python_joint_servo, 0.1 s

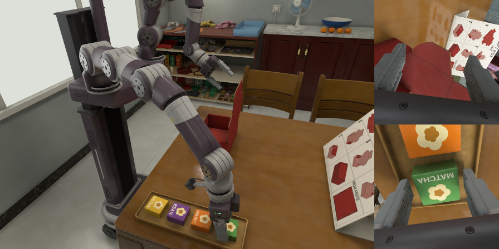R joints 26 85 -2 45 7 45 -35, 592 -425 824, 14 2 -99, -8 100 1, 69. L joints 15 13 44 129 -25 -61 -88, 430 204 1001, 81 -16 -57, 57 -2 82, 80. Torso joints 767. Base. Camera 660 -858 1432, -32 79 -53, 93 36 -3
right.servo_j([0.450, 1.482, -0.029, 0.790, 0.118, 0.783, -0.606])
right.gripper.move(0.069)
left.servo_j([0.268, 0.228, 0.774, 2.246, -0.434, -1.063, -1.529])
left.gripper.move(0.080)
torso.move(0.767)
base.move(0.000, 0.000, 0.000)

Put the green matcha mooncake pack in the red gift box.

right.servo_j([0.450, 1.502, -0.029, 0.774, 0.119, 0.774, -0.607])
